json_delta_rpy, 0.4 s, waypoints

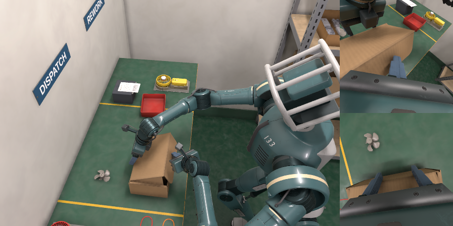R 631 -32 89, 38 -1 -92, -2 -100 0, 80. L 448 -19 126, 49 -66 -57, -80 -60 1, 0. Base. Camera 389 685 1120, 8 -69 -72, -99 -11 0

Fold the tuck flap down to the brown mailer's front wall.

{"right": {"position": {"x": -2.0, "y": 0.6, "z": -1.4}, "rotation": {"roll": -0.1, "pitch": 0.4, "yaw": 0.4}}, "left": {"position": {"x": 17.9, "y": 0.4, "z": 18.1}, "rotation": {"roll": 0.0, "pitch": -0.4, "yaw": 0.3}}, "base": {"forward": 0.0, "left": -0.1, "turn_left": 0.0}}
